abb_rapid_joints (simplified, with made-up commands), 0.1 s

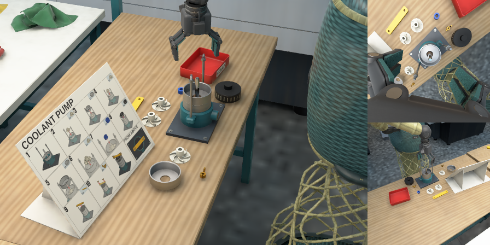R joints 133 31 51 127 -66 -61 -44, 553 -65 250, 1 -1 -100, -86 -50 0, 112. Torso joints 656. Camera 122 1357 1131, 25 -75 -61, -95 -31 0
MoveAbsJ [133.4,31.4,51.4,126.9,-65.7,-61.1,-43.7], v10, fine, tool0;
g_MoveTo 111.9;
Set_torso [656.4];

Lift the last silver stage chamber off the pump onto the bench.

MoveAbsJ [131.0,30.1,49.6,128.2,-69.2,-58.0,-41.0], v300, fine, tool0;
